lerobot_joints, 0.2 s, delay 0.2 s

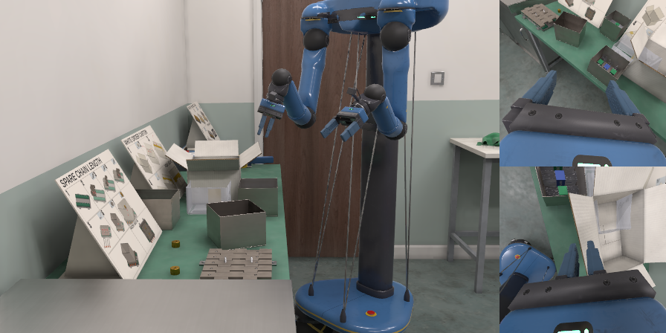R joints -27 19 112 -12 -109 147, 542 -28 247, 41 -1 -91, 74 -58 34, 19. L joints 22 -12 137 24 -75 156, 484 286 266, 81 -9 -57, -11 -99 0, 94. Torso joints 791. Base. Camera 1793 1516 512, -60 -78 -19, -79 61 -1
{"right_j1.pos": -27.2, "right_j2.pos": 18.8, "right_j3.pos": 111.6, "right_j4.pos": -12.1, "right_j5.pos": -108.5, "right_j6.pos": 146.5, "right_grip.pos": 20, "left_j1.pos": 22.3, "left_j2.pos": -12.1, "left_j3.pos": 137.1, "left_j4.pos": 23.9, "left_j5.pos": -75.0, "left_j6.pos": 156.2, "left_grip.pos": 100, "t1.pos": 790.7, "forward.pos": 0.0, "left.pos": 0.0, "turn_left.pos": 0.0}

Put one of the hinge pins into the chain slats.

{"right_j1.pos": -27.3, "right_j2.pos": 19.0, "right_j3.pos": 111.2, "right_j4.pos": -12.2, "right_j5.pos": -108.4, "right_j6.pos": 146.6, "right_grip.pos": 20, "left_j1.pos": 22.4, "left_j2.pos": -11.9, "left_j3.pos": 136.8, "left_j4.pos": 24.0, "left_j5.pos": -75.0, "left_j6.pos": 156.1, "left_grip.pos": 100, "t1.pos": 790.7, "forward.pos": -21.0, "left.pos": -20.9, "turn_left.pos": 0.0}
